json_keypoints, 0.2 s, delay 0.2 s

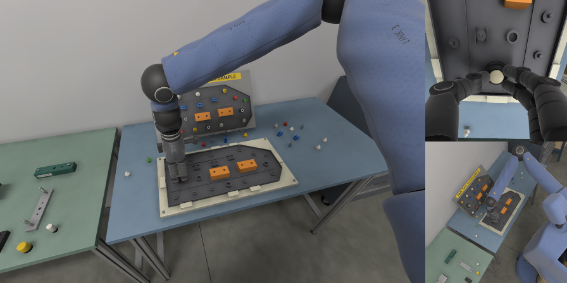R 566 111 41, -1 -1 -100, -98 -22 1, 21, tips 0 -22 176, 15 21 178, -15 21 178. Head -2 43. Camera 139 -5 596, 73 -2 -68, -3 -100 0
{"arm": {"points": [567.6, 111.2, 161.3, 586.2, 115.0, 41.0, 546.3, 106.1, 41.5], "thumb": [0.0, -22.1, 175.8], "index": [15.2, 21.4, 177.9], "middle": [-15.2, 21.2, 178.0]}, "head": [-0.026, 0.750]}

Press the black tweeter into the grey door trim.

{"arm": {"points": [567.0, 110.9, 148.2, 578.4, 113.1, 28.1, 553.2, 107.4, 28.4], "thumb": [0.0, -14.4, 173.3], "index": [15.2, 14.1, 175.4], "middle": [-15.2, 13.3, 175.5]}}
